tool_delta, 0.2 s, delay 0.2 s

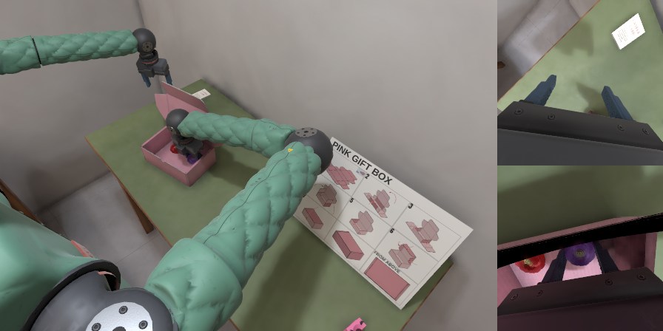R -231 940 848, 8 99 11, 81 0 -58, 52. L -387 810 1143, 3 99 11, 98 -1 -20, 86. Base. Camera 959, -2 76 65, 100 2 0

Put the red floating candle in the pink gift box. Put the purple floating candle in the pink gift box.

R500500500499500500515 L585575532508499441515 B500500500
